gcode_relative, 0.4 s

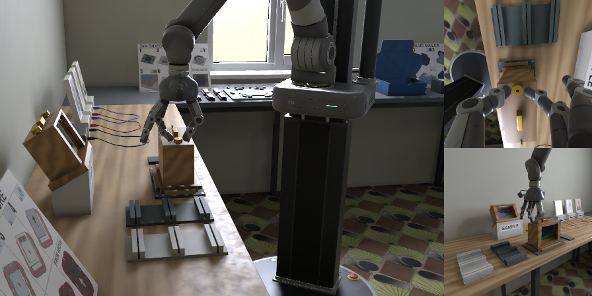R 412 -301 183, 1 -2 -100, 45 -89 2, 25, tips 0 -26 175, 30 96 176, 0 22 178, -30 95 176. Base. Camera 1735 383 596, -88 -36 -29, -39 92 2

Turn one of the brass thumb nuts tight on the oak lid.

G91 G1 X0.4 Y0.0 Z-0.2 A-0.1 B0.0 C39.9 S28.1
M100 (index) 0.0 16.5 -8.5
M100 (middle) 0.0 1.6 0.1
M100 (ring) 0.0 16.5 -8.7
